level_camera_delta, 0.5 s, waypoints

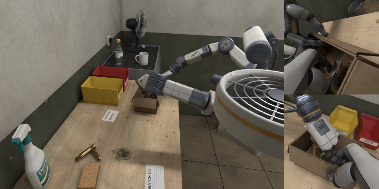R 131 592 1000, -10 92 -38, -99 -4 16, 7, tips 15 37 123, 20 59 125, 5 59 125, -13 58 122, -27 58 109. L 45 643 974, -21 96 19, -61 2 -79, 7, tips 14 -32 123, 16 -62 124, 7 -46 62, -11 -43 55, -22 -42 51. Camera 1587, 1 53 85, 100 -2 0

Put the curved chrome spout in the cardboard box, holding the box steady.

R500500500500500500493t498514494i500488495m500498499r500498499l500500500 L500513500500500500493t507464482i506535480m500500500r500500500l501501501
